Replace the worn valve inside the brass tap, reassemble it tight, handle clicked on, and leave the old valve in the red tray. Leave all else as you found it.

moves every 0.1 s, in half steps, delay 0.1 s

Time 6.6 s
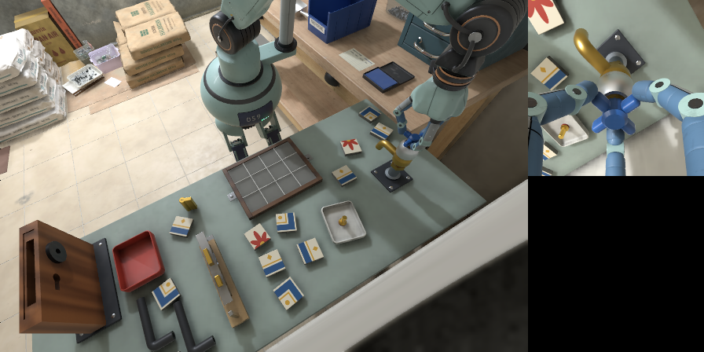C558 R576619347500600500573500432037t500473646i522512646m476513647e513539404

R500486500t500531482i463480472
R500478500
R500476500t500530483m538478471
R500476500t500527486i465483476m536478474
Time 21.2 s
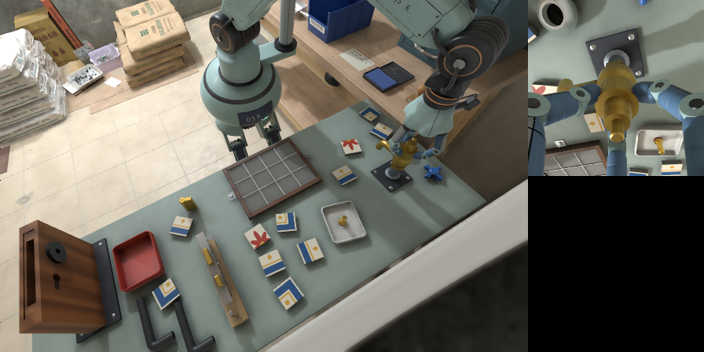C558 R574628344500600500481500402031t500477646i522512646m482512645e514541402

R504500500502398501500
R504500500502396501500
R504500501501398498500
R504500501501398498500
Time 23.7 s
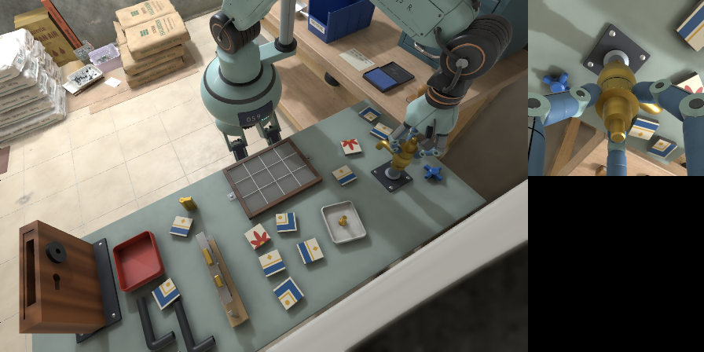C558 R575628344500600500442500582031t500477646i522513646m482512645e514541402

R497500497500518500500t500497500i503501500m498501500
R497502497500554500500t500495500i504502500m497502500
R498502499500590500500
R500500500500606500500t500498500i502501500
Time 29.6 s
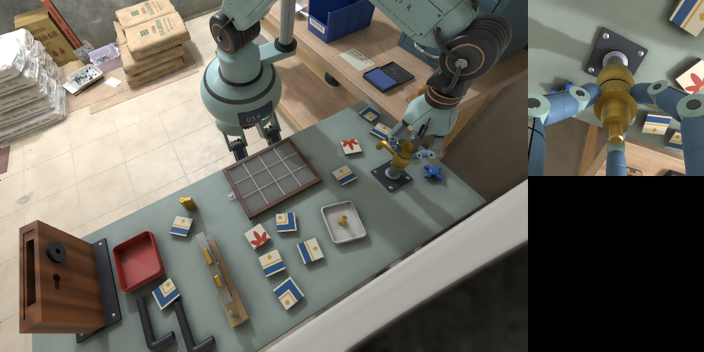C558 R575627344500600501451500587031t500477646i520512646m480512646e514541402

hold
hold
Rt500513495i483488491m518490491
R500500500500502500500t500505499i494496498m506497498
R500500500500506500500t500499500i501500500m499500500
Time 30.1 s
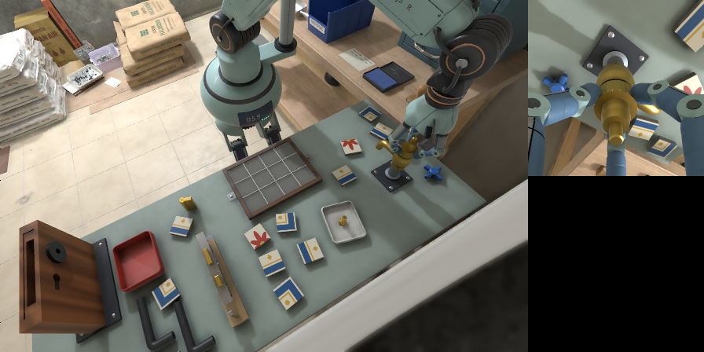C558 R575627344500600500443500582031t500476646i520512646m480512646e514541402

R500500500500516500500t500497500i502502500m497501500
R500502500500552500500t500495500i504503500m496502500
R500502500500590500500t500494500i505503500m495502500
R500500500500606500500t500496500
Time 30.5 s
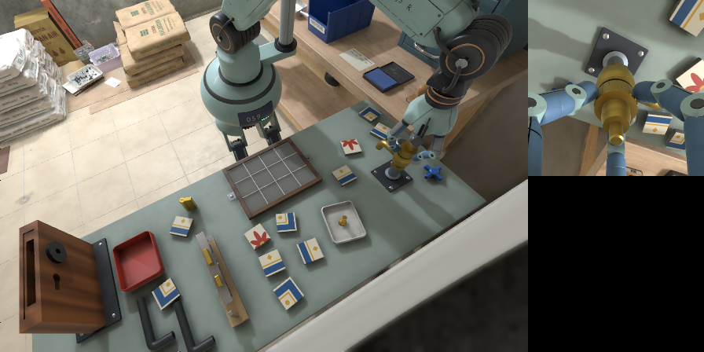C558 R575627344500600500468500595039t500472646i523514647m476514646e514541402

R500500500500608500500
R500500500500610500500
R500500500499610502500
R500500500499610502500
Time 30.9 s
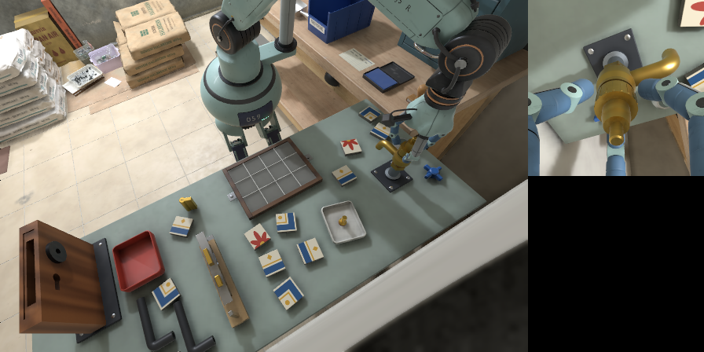C558 R575627344500600500547500588046t500469646i527516647m473515646e514541402

R502500501500610500500
R500500500498608499500
R500500500499610502500
R500500500500610500500
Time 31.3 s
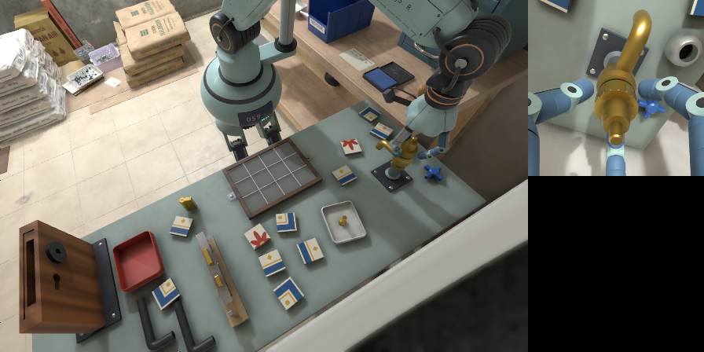C558 R575627344500600500597500526046t500469646i527516647m473515646e514541402

R500500500500612500500
R500500500500610500500
R500500500500608500500
R500500500500608500500
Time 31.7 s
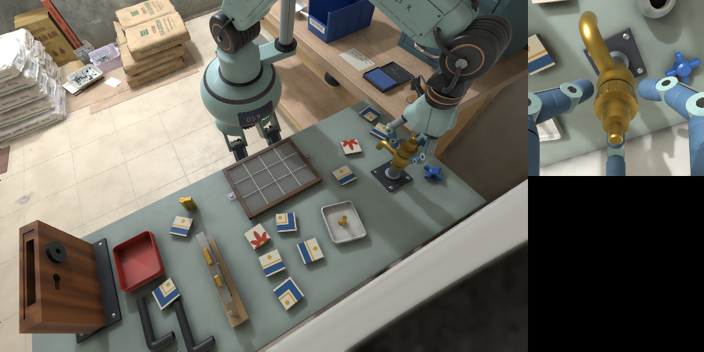C558 R575627344500600500578500438046t500469646i527516647m473515646e514541402

R500500500499608502500
R500500500499610502500
R500500500498612499500
R500500500498610499500
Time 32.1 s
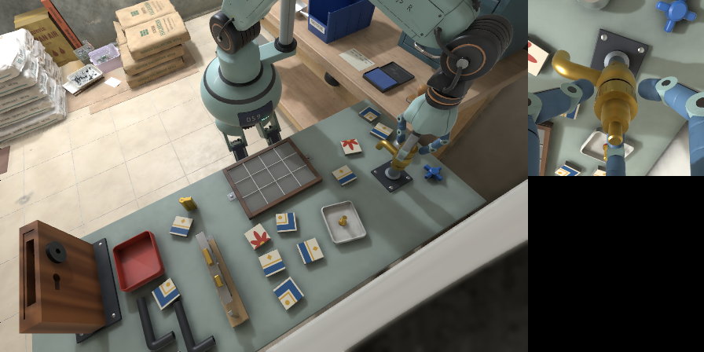C558 R575627344500600500518500402046t500469646i527516647m473515646e514542402

R500500500500608500500
R500500500500610500500
R500500500500604500500
R500500500500564500500
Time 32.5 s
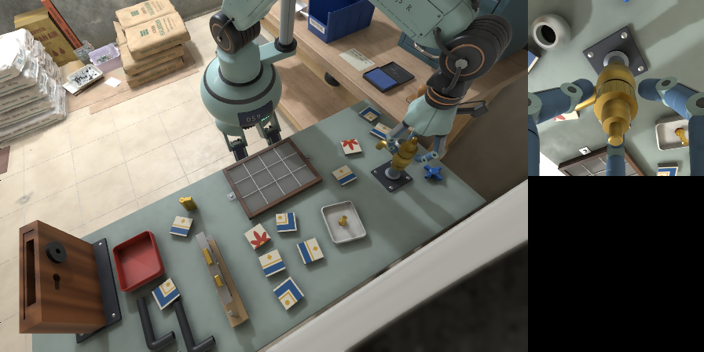C558 R575627344500600500434500425046t500469646i527516647m473515646e514541402

R500500500500524500500
hold
hold
Rt500505500i496497500m505497500
Rt500510500m509495500
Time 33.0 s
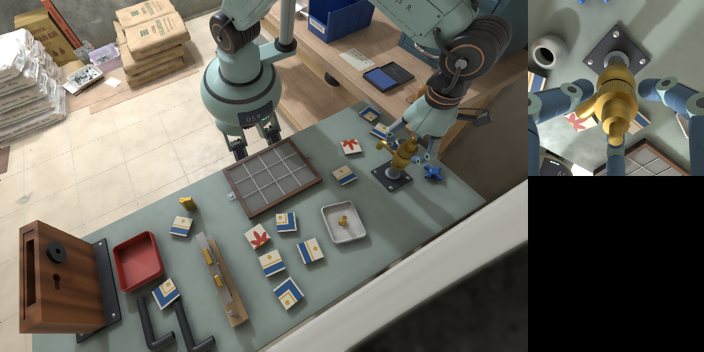C558 R575627344500600500426500432046t500469646i527516647m473515646e514541402

Rt500504500i496497500m504498500
Rt500504500i495497500m504498500
Rt500499500i495498500m500500499
Rt500504499i495498498m506497498
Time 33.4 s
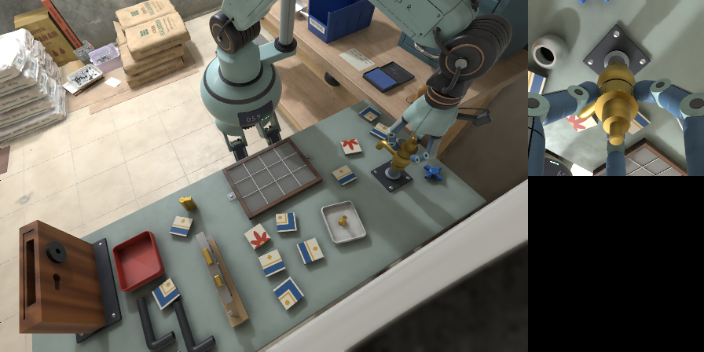C558 R575627344500600500426500432035t500475647i522513647m477513647e514541402

Rt500512495i487492493m515491493
Rt500515494i483490491m519489491
R500500500500492500500
R500498500500454500500
R500498500500412500500
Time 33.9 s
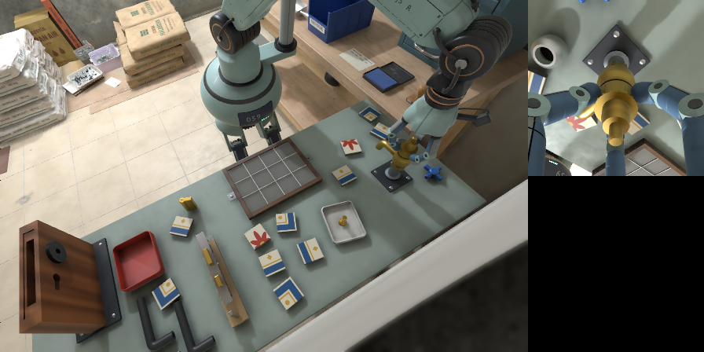C558 R575627344500600500431500428032t500476646i521512646m479512646e514541402

R500500500500392500500
R500498500500390500500t500515493i482489490m520489490
R500498500500390500500t500517492i480488489m522488488
R500500500501388498500t500519491i477487487m524487486
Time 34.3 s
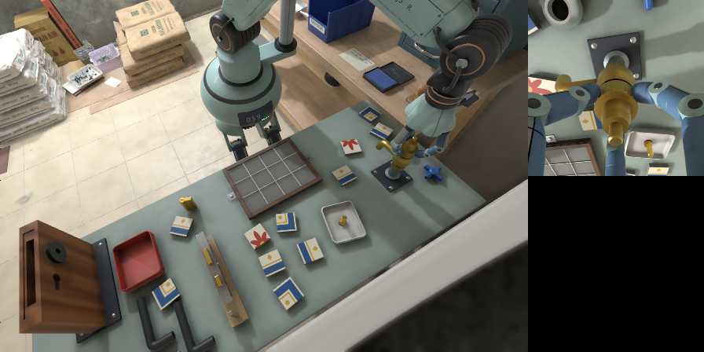C558 R575627344500600500492500400032t500476646i521512646m479512646e514541402

R500498500503388499500
R501498498502388501500
R501498498500390500500m523486487
R500498500500388500500
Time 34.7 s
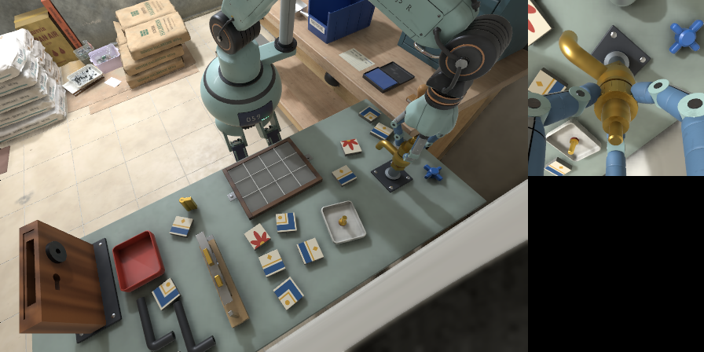C558 R575627344500600500576500435031t500476646i521511646m480512646e514541402

R500498500500388500500
R500498500500388500500
R500498500500388500500
R500498500502390501500
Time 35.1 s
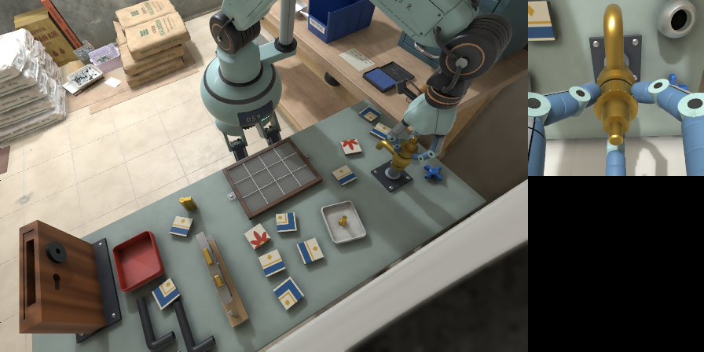C558 R575627344500600500599500513031t500476646i521512646m480512646e514541402

R500498500502390501500
R500498500500390500500
R500498500500390500500
R500498500502388501500
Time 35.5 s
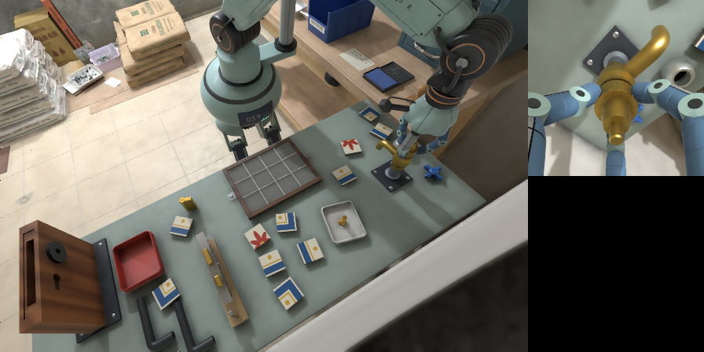C558 R575627344500600500566500575031t500476646i521512646m480512646e514541402

R500498500502390501500
R500498500501388498500
R500498500501388498500
R500498500500394500500
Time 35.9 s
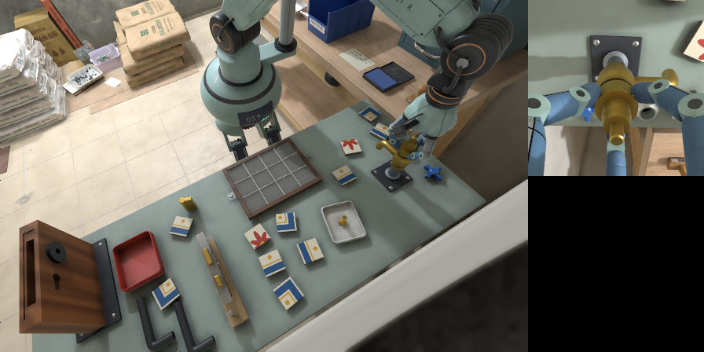C558 R575627344500600500490500599031t500477646i521512646m480512646e514541402

R500498500500434500500
R500498500500476500500
Rt500516493i480488489m520488490
Rt500513495i484491492m516490493
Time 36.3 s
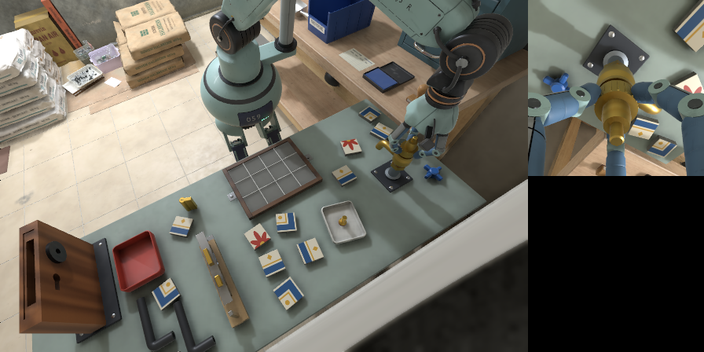C558 R575627344500600500443500582032t500476646i521512646m479512646e514541402

hold
Rm516490492
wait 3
Rt500507498i492495497m509494497
R500498500500502500500t500501500i499500500m501500500
R500498500500506500500t500498500i502501500m498501500
R500500500500518500500t500496500i503502500m496502500
R500500500500552500500t500494499i504503499m495502499
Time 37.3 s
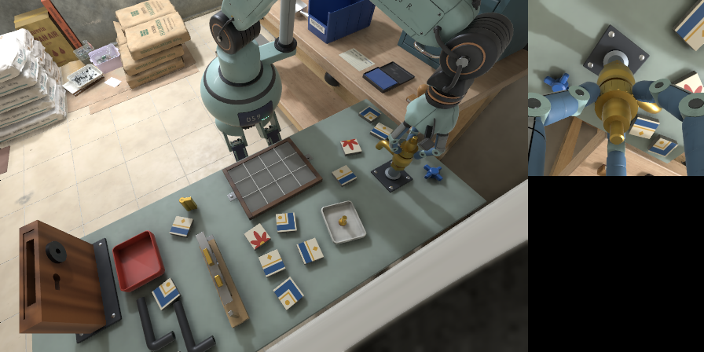C558 R575627344500600500444500583035t500475647i523513647m478513647e514541402

R500500500499588502500t500495500i504503500
R500500500499606502500
R500500500498610499500i501501500m499501500
R500500500498610499500
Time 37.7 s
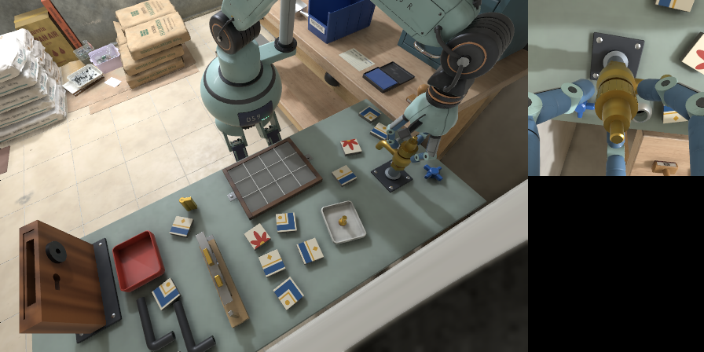C558 R575627344500600500498500600045t500469646i527515646m474515646e514541402

R500500500500610500500
R500500500500610500500
R500500500500612500500
R500500500500610500500
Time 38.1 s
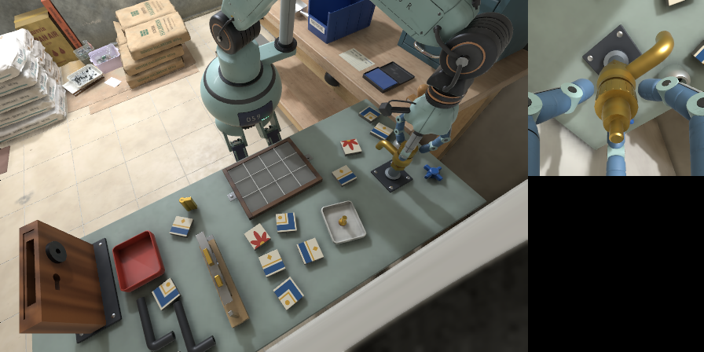C558 R575627344500600500572500570046t500469647i527516646m473515646e514541402

R500500500500610500500
R500500500500608500500
R500500500500610500500
R500500500500610500500
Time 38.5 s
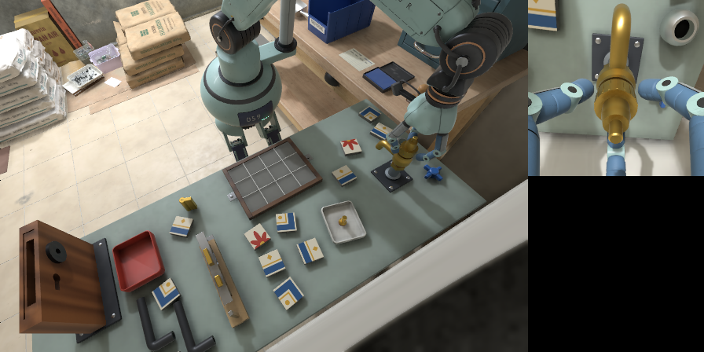C558 R575627344500600500600500495046t500469647i527516646m473515646e514541402

R500500500500610500500
R500500500500610500500
R500500500500610500500
R500500500499608502500
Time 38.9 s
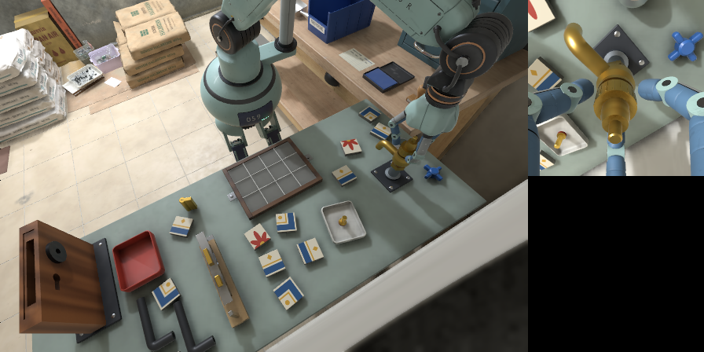C558 R575627344500600500564500423046t500469647i527516646m473515646e514541402

R500500500499610502500
R500500500500612500500
R500500500498610499500
R500500500498608499500
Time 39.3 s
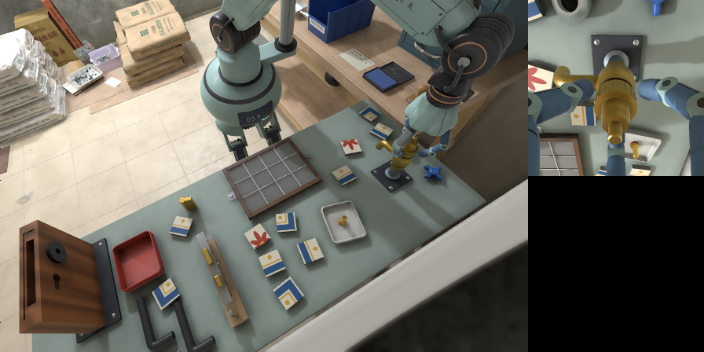C558 R575627344500600500477500403046t500469647i527516646m473515646e514541402

R500500500500602500500
R500500500500564500500
hold
R499500502500504500500
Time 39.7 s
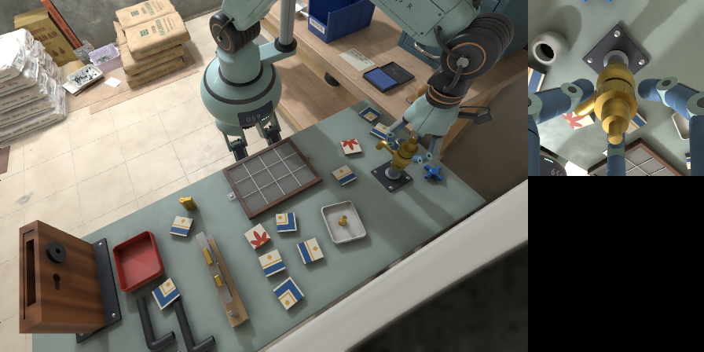C558 R575627344500600500427500432046t500469647i527516646m473515646e514541402

hold
hold
Rt500506500i496497500m504497500
Rt500502500i498499500m502499500
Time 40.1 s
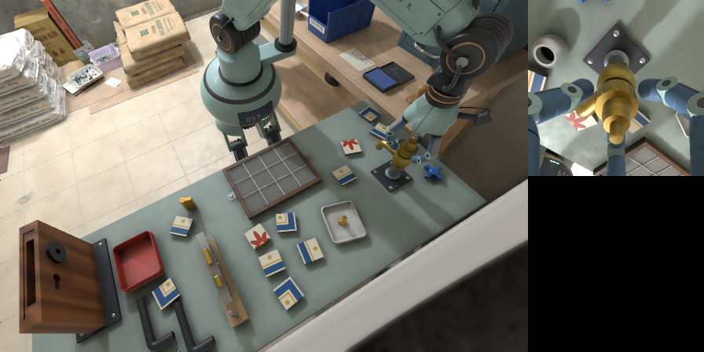C558 R575627344500600500426500432046t500469647i527516646m474515646e514541402

Rt500508498i490494497m510494497
Rt500505500i496498500m504498500
Ri497498501
Rt500503499i495497499m504498499
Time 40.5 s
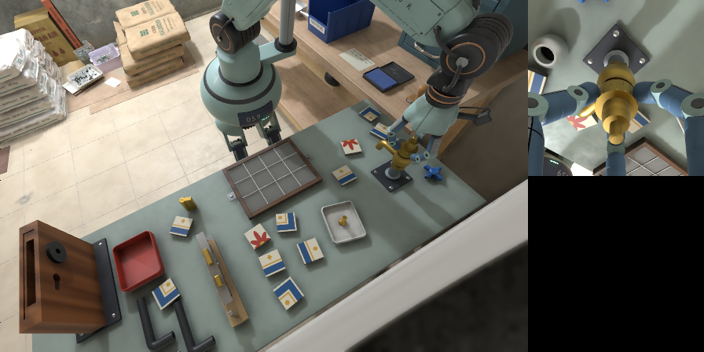C558 R575627344500600500426500432035t500475646i522513646m478513646e514541402

Rt500510495i485492493m514492493
Rt500517491i477487486m522487487
R500500500500492500500t500517492i477487487m522487488
R500500500500454500500
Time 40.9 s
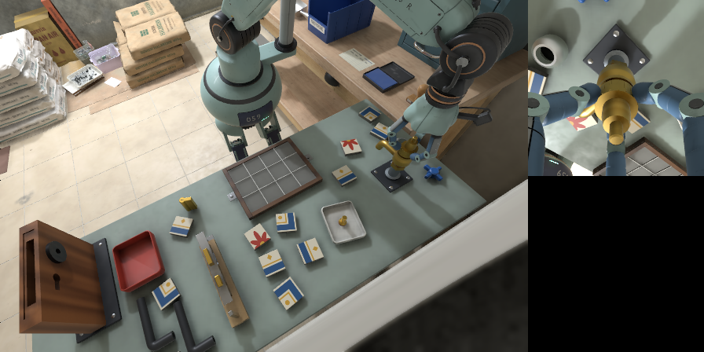C558 R575627344500600500427500432032t500477645i521512645m479512645e514541402

R500498500500412500500
R500498500500392500500i480487488m522489488
R500498500500390500500
R500498500500390500500
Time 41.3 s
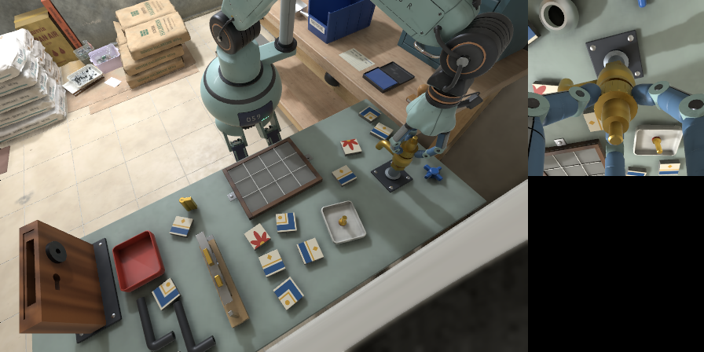C558 R575627344500600500482500402031t500477645i520513645m479511645e514541402

R500498500500388500500
R500498500502388501500
R500498500502388501500
R500498500501388498500
